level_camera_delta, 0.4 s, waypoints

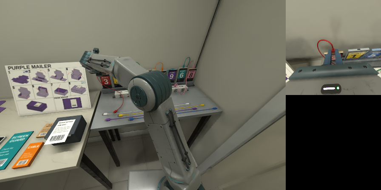R -276 284 623, -14 61 78, 99 1 16, 11. Head -2 38. Camera 464, 0 61 79, 100 0 0

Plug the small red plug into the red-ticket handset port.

R500500500500500500517
